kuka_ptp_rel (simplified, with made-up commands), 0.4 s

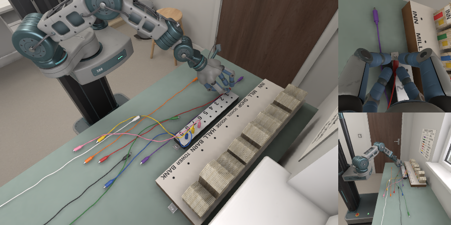R joints 61 -109 59 79 6 -2 95, 600 303 792, 54 44 -72, 64 -77 2, 20, tips 0 -22 157, 22 0 157, 0 17 156, -20 0 157. Torso joints 553. Camera 841 -270 1404, -43 41 -80, 74 68 -5

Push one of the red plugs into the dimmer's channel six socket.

PTP_REL {A1 6.55, A2 2.32, A3 3.96, A4 0.29, A5 -16.30, A6 -13.20, A7 -8.83}
GRIP(23.5)
SET_thumb({thumb_x 0.0, thumb_y 2.4, thumb_z 0.0})
SET_index({index_x -1.9, index_y 0.0, index_z -0.1})
SET_middle({middle_x 0.0, middle_y 2.1, middle_z 0.2})
SET_ring({ring_x 1.4, ring_y 0.0, ring_z 0.0})
SET_torso({t1 -7.7})
